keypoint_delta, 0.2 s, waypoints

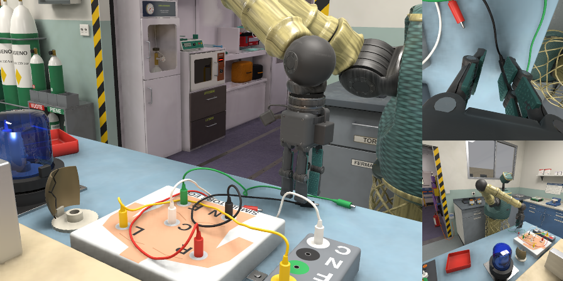R 168 311 733, 0 100 0, 69 0 72, 32. Base. Camera 360, 0 29 96, 100 0 0

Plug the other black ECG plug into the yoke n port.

R497500503506501495493500505 B500500500
